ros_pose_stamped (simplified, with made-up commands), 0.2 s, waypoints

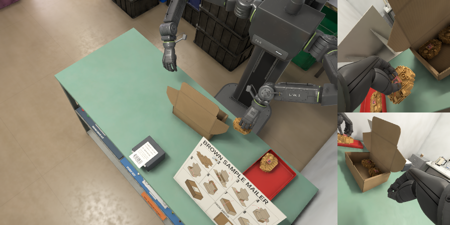R 468 -328 953, -3 36 -93, 91 40 13, 0, tips 13 35 104, 18 42 105, 3 41 104, -11 42 102, -23 44 92. L 502 114 952, -10 0 -99, -99 -2 10, 17, tips 12 -25 104, 18 -55 105, 3 -54 105, -10 -47 102, -23 -50 91. Base. Camera 1203 162 2084, -40 -27 -88, -63 78 4
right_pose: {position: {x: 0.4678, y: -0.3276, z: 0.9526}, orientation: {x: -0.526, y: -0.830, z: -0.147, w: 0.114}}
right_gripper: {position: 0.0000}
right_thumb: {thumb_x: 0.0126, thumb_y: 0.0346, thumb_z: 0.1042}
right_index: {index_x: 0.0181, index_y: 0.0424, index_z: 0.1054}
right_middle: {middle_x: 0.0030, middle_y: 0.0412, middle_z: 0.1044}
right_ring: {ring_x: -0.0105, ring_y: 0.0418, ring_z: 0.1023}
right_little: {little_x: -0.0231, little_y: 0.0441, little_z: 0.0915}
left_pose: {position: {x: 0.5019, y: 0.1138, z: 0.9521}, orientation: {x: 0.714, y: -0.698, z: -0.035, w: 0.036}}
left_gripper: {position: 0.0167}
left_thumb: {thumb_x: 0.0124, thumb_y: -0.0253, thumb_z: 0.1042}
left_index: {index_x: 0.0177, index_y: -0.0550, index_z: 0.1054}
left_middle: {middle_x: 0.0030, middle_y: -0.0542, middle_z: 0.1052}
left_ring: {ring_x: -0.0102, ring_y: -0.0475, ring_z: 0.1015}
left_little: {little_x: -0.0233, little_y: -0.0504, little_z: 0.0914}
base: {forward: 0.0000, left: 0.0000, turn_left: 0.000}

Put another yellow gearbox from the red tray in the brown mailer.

right_pose: {position: {x: 0.4677, y: -0.3275, z: 0.9527}, orientation: {x: -0.525, y: -0.830, z: -0.148, w: 0.114}}
right_thumb: {thumb_x: 0.0127, thumb_y: 0.0381, thumb_z: 0.1030}
right_index: {index_x: 0.0177, index_y: 0.0396, index_z: 0.1047}
right_middle: {middle_x: 0.0030, middle_y: 0.0412, middle_z: 0.1047}
right_ring: {ring_x: -0.0105, ring_y: 0.0426, ring_z: 0.1023}
right_little: {little_x: -0.0231, little_y: 0.0442, little_z: 0.0915}
left_pose: {position: {x: 0.5064, y: 0.0742, z: 0.9515}, orientation: {x: 0.654, y: -0.755, z: -0.038, w: 0.034}}
left_gripper: {position: 0.0021}
left_thumb: {thumb_x: 0.0134, thumb_y: -0.0387, thumb_z: 0.1000}
left_index: {index_x: 0.0174, index_y: -0.0472, index_z: 0.1033}
left_middle: {middle_x: 0.0032, middle_y: -0.0495, middle_z: 0.1035}
left_ring: {ring_x: -0.0102, ring_y: -0.0473, ring_z: 0.1014}
left_little: {little_x: -0.0234, little_y: -0.0511, little_z: 0.0915}
base: {forward: 0.0000, left: -0.0001, turn_left: 0.000}
